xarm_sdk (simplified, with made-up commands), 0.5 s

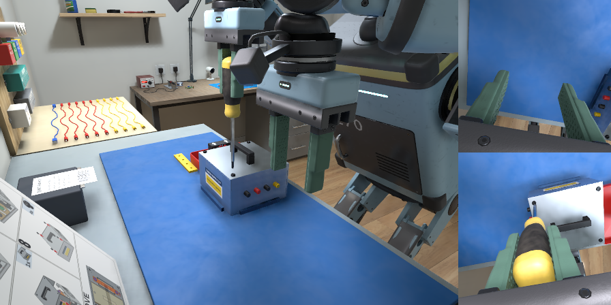R 524 25 264, 3 0 -100, 0 -100 0, 29. L 545 219 199, 0 0 -100, -1 -100 0, 55. Base. Camera 773 461 365, -44 -80 -40, -87 49 -1
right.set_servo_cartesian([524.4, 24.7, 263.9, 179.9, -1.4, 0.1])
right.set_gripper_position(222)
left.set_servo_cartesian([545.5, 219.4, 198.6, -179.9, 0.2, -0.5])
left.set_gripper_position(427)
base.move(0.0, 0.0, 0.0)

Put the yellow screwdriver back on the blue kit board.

right.set_servo_cartesian([537.7, -24.7, 277.4, 179.9, -1.5, 17.3])
right.set_gripper_position(0)
left.set_servo_cartesian([545.3, 214.2, 198.8, -180.7, -0.6, 2.0])
base.move(0.0, -0.1, 0.0)
